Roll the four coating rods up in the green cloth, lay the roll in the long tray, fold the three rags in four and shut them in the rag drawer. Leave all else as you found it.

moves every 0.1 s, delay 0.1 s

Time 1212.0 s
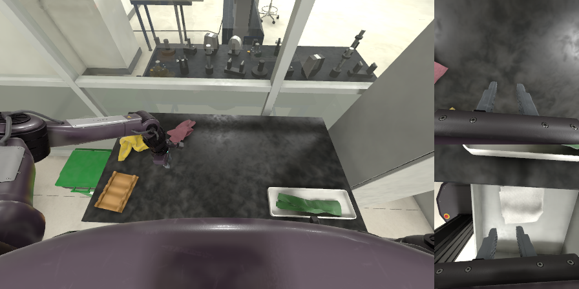C560 R578691243500600500599500511032e628561236 L438686333500600500497500400033e396571291 E500558

R494494503500496500500 L498500500
R489488508501492500500 L498500502
R484484511500489500500 L497500503
R479481515500487500500 L496501503
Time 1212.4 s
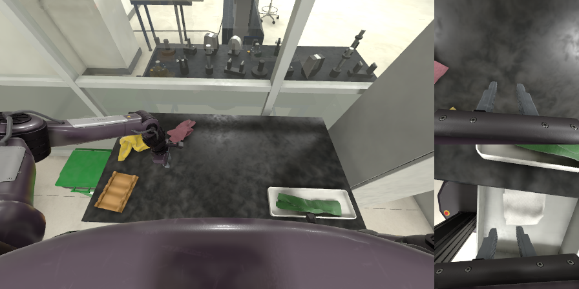C560 R575687245500600500598500520032e628561236 L437686334500600500497500400033e397571291 E500558

R477481519500485500500 L496501504
R476485521500484500500 L496501504
R476490522500484500500 L496501504
R476493523500484500500e492522530 L495500503
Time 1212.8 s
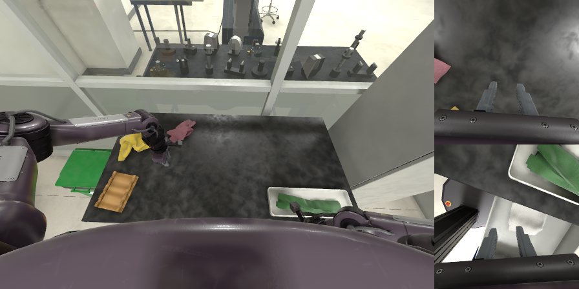C560 R565680254500600500591500542032e628564240 L436687336500600500497500400033e397572291 E500558

R476494524500484500500e489522535 L496500503
R476495526500484499500 L496501503
R475496527500484500500 L496501503
R475497528500484500500 L496500503
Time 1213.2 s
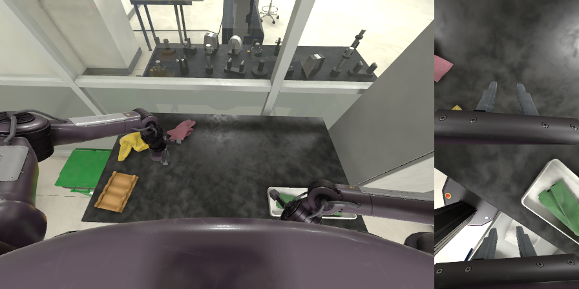C560 R554677266500600500578500563032e623573254 L434687338500600500497500400033e398572291 E500558

R476497528500484500500 L497500503
R475497530500484500500 L497500503
R475497532500485500500 L497501503
R475498533500485500500 L497501503
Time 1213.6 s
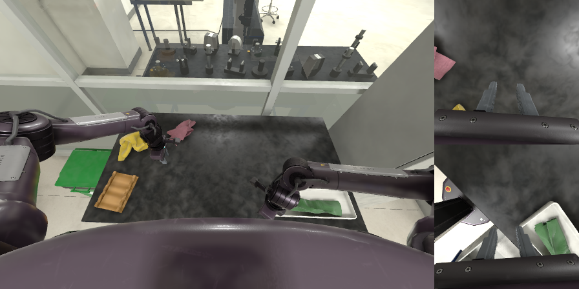C560 R543676279500600500559500580032e614580268 L433687340500600500497500400033e399572292 E500558

R475498534500484500500 L497500502
R477498531500486500500e474502528 L497500502
R480499527501488500500e477500523 L498500501
R486499519501491500500 L499500500
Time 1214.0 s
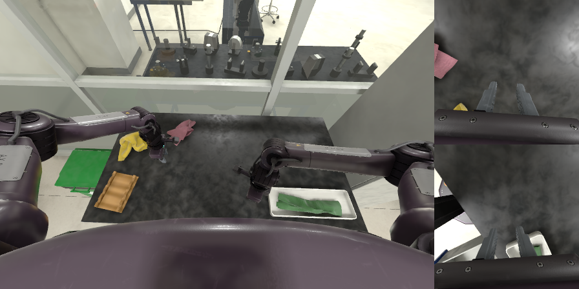C560 R533675294500600500540500592032e603583281 L432688341500600500497500400033e399572292 E500558

R492499511500495500500 L499499500
R497499504500498500500
hold
hold
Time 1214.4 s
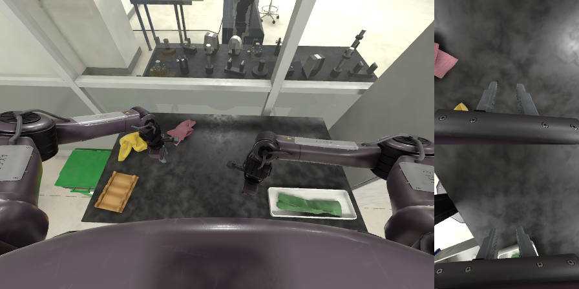C560 R529675299500600500534500594032e598583285 L432688341500600500497500400033e400573292 E500558

hold
hold
R501500499
R502500499 L501499499
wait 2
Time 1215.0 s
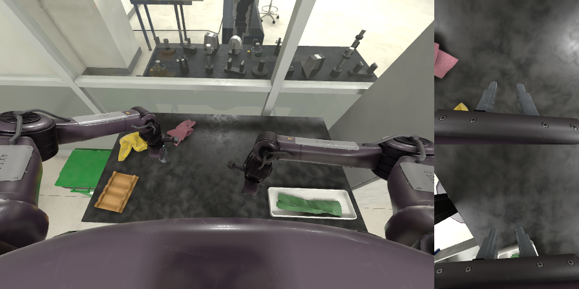C560 R530676299500600500534500594032e599583285 L432688341500600500497500400033e400573292 E500558

hold
B503500500
B511500500
B521500501
B531500501
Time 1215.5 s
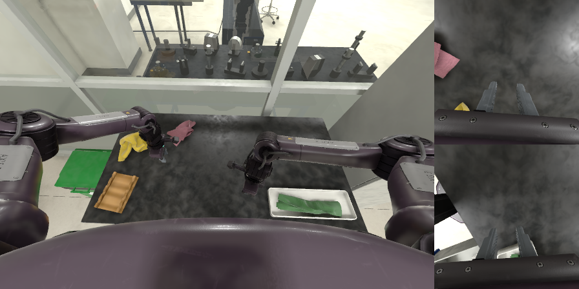C559 R530675300500600500534500594032e599583287 L432688342500600500497500400033e400573294 E500558

R500501504 B536500501
B536500500
B532500500
B525500501
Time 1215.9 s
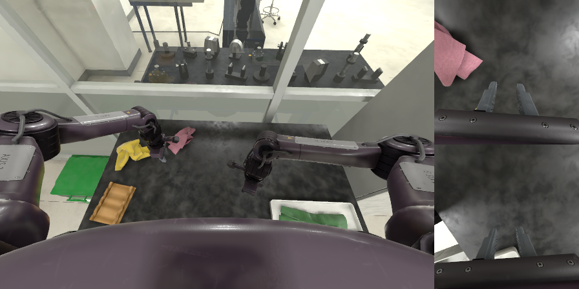C560 R530676299500600499534501594032e599583285 L432689341500600499497499400033e400573292 E500558

B513500501
hold
hold
hold
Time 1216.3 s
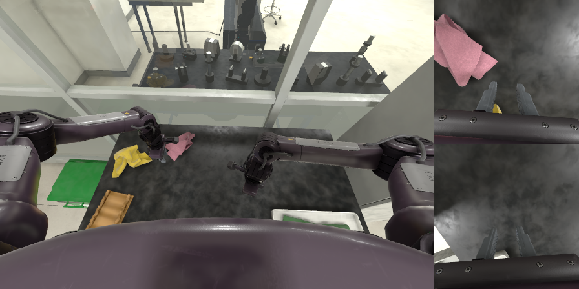C560 R530675298500600500534500594032e599583284 L432688340500600500497500400033e399572290 E500558

hold
hold
hold
hold
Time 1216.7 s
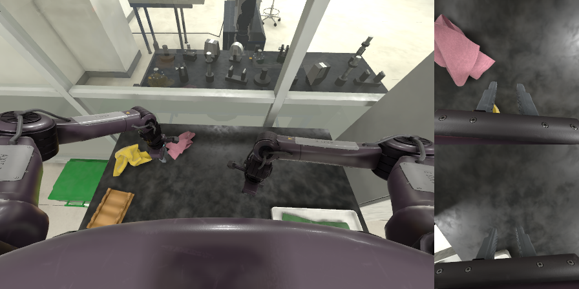C560 R530676299500600500534500594032e599583286 L432688342500600500497500400033e400573293 E500558

hold
hold
hold
L502501503500499500497
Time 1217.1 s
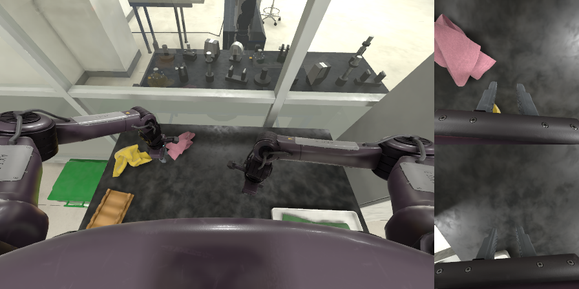C560 R530676299500600500534500594032e599583285 L432688341500600500497500400033e400573292 E500558

L505504507
L508509513500498500500
L510514517500496500500
L511520518501495500495
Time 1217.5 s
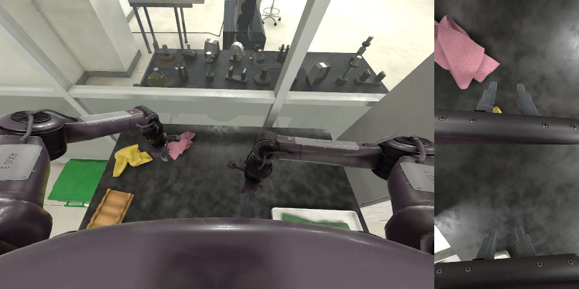C560 R530676299500600500534500594032e599583285 L433691345500600500499500400032e404575294 E500558

L511524517501496500500
R500499499 L508525512
L505523507501499500500
L502517503
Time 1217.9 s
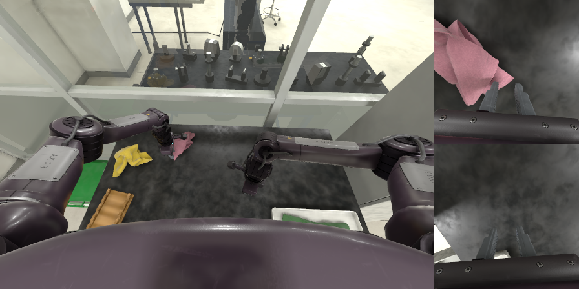C560 R530676299500600500534500594032e598583285 L437701352500600499505499400027e419584297 E500558

L500510501
hold
L500500498
hold
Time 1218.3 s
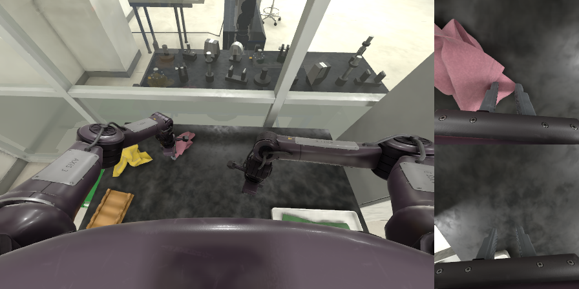C560 R530675299500600500534500594032e598583285 L438707354500600500505500400027e426589297 E500558

hold
hold
L500498498
L500497497
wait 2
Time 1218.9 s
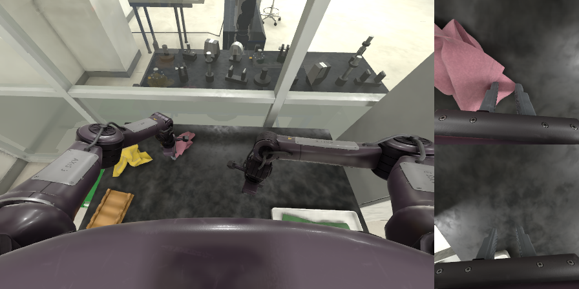C560 R530676299500600500534500594032e598583285 L438707354500600500505500400027e426588297 E500558

hold
hold
L500500498
hold
L500500498
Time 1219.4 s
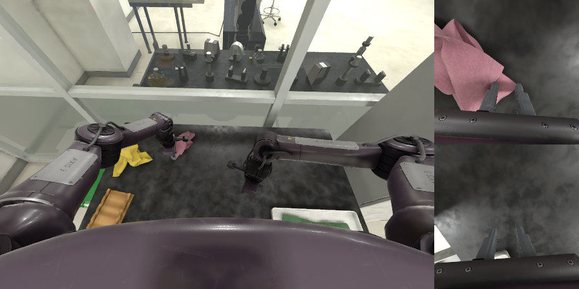C560 R530676299500600500534500594032e598583285 L438707354500600500505500400027e426589297 E500558

hold
L500500498
L500500498
hold
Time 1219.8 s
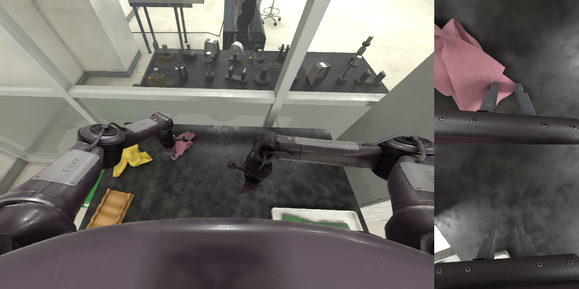C560 R530676299500600500534500594032e598583285 L438708354500600500505500400027e427589297 E500558

L500500498
hold
L500500497500500500497
L499500497
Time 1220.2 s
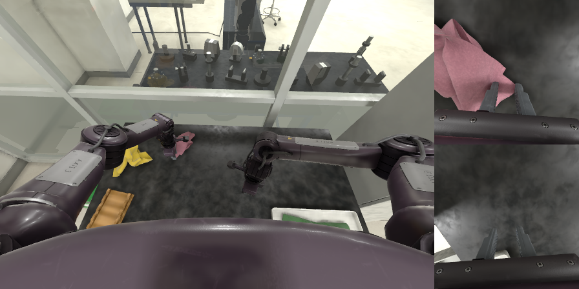C560 R530676299500600500534500594032e598583285 L438708354500600500505500400027e428590297 E500558

hold
L500500498
L500501497
hold
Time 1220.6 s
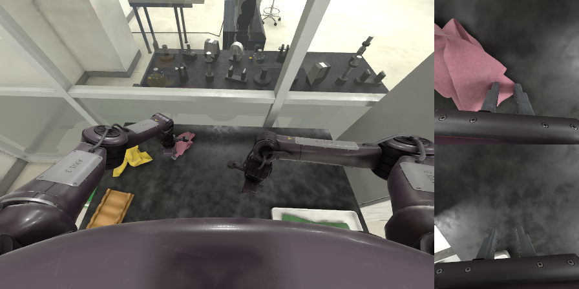C560 R530676299500600500534500594032e598583285 L438708355500600501505501400024e429590297 E500558

L499500497499500500497
L499501497
hold
hold
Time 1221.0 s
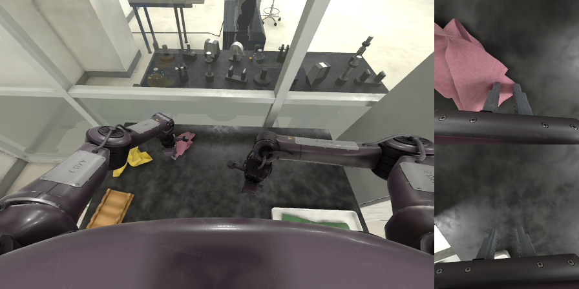C560 R530676299500600500534500594032e598583285 L438708355500600500506500400021e430591297 E500558

hold
L499500496
hold
hold
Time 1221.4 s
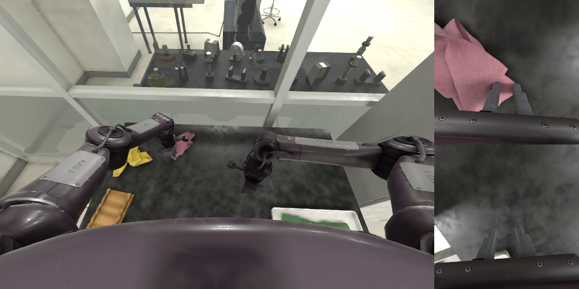C560 R530676299500600500534500594032e598583286 L438708355500600500505500400021e430591297 E500558

L500501496
hold
hold
hold
hold
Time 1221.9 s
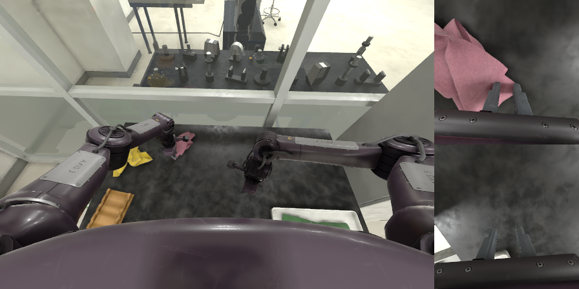C560 R530676299500600500534500594032e598583286 L438708355500600500506500400021e430591297 E500558

hold
hold
L499500496
hold
L499501496
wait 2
